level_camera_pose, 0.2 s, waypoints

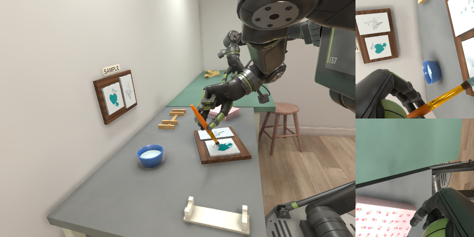R 207 221 888, -59 59 -55, 72 70 -3, 8, tips 15 30 125, 16 63 125, 7 44 75, -10 40 66, -22 39 59. L 54 219 476, -53 58 -62, 76 0 -65, 8, tips 15 -35 125, 24 -57 125, 5 -58 125, -10 -43 56, -22 -42 51. Base. Camera 341, -4 38 93, 99 11 0
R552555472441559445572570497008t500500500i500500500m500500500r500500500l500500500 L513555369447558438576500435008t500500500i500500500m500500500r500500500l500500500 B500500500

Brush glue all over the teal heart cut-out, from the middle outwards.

L516557372447558437576500436000t502483494i497509496m500508497
